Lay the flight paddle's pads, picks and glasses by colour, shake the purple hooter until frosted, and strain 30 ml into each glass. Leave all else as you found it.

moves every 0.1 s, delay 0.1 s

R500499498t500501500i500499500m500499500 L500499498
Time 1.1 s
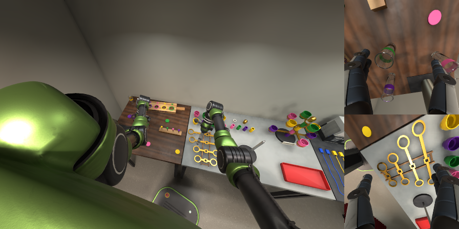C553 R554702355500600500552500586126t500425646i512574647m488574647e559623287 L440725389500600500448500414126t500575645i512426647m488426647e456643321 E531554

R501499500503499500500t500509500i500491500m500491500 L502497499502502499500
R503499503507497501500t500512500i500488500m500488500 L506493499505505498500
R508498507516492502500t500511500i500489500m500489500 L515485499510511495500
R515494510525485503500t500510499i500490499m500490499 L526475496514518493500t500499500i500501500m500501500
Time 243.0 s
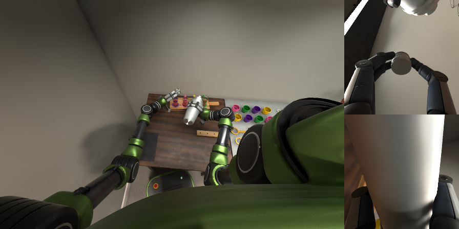C559 R525672364409497542508401509038t500473643i512526644m488529644e551656261 L508657385584460536505573568028t500524645i512479645m488478645e450648268 E485560

R477503485497504476500 L489478495515508518500
R480503487498505476500 L489481494515507519500
R482503488499506476500 L489484492514507520500
R484504490500507476500 L489486492513507520500
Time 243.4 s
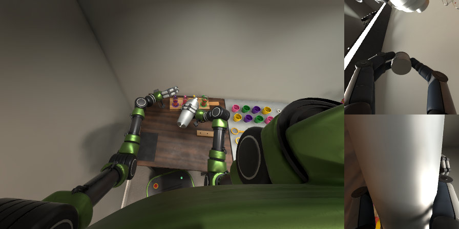C559 R518674359414523546481403513038t500473643i512526644m488529644e549655252 L505650384594474523498561580028t500524645i512479645m488478645e448647270 E485560

R487504492501508477500 L488489491512507521500
R488503493503508477500 L487492490512507521500
R490503494505508477500 L485494489512507522500
R490502495507508477500 L485495488511506522500
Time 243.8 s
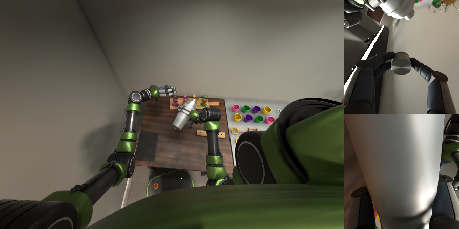C559 R514677357427543553457411515038t500473643i512527644m488529644e551654246 L501647381599495513491547588028t500524645i512479645m488478645e446647272 E485560

R491501496508508478500 L483496488510506522500
R490500497510507479500 L482498488509505522500
R490499498512506480500 L480499487509505523500
R488499498514505480500 L479499487509504523500
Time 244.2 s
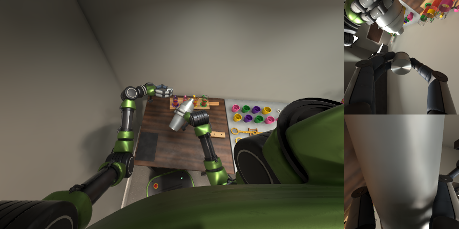C559 R511678356445554564438423511038t500473643i512527644m488529644e556654243 L496647377598519507486534593028t500524645i512479645m488478645e444647272 E485560

R487499498515504481500 L476499486508504524500
R485498498517503482500 L475498485507503524500
R482497497518502484500 L473498484506502524500
R479496496519500485500 L472497483506502524500
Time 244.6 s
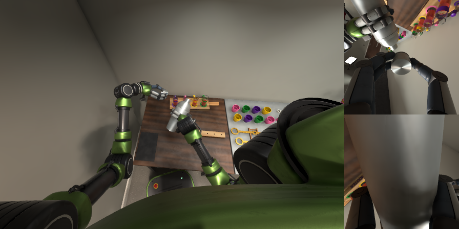C559 R507678357460552576423437502038t500473643i512527644m488529644e562653243 L488648373589545506483521596028t500524645i512479645m488478645e444647271 E485560

R475496494520498486500 L470496482505501525500
R472496492520496487500 L469495480505501525500
R468497490520494488500 L468494477504500525500
R465498487520492489500 L467493475503499525500
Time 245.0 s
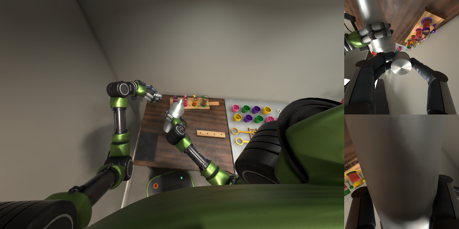C559 R499677355465539585414451487038t500473643i512527644m488529644e566653246 L478647367573567509479510597028t500524645i512479645m488478645e443648269 E485560

R461499483520490490500 L467491472503498525500
R458501480520489491500 L467489469502497525500
R456503476519487492500 L468487464501497525500
R454506473518486493500 L469486459500496525500
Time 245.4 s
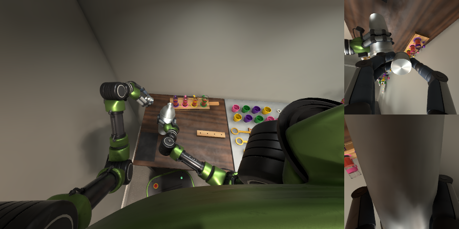C559 R486677350460523589411467468038t500473643i512527644m488529644e568654251 L466645358551585513475500597028t500524645i512479645m488478645e444649265 E485560

R452509469517484493500 L472485451498496525500
R450511466517483493500 L476486444497496524500
R450514462516482493500 L484489437495497523500
R450516459514482494500 L491494432493498521500
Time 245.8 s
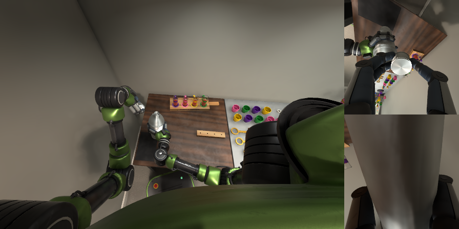C559 R470680340446509583417482448038t500473643i512527644m488529644e566654256 L456641342525596513471494596028t500524645i512479645m488478645e445651260 E485560

R453518458512482495500 L499501432491500519500
R458519460510483495500 L505509437490502516500
R469519468508487496500 L507521453491502511500
R480519478505491497500 L506530470493502506500
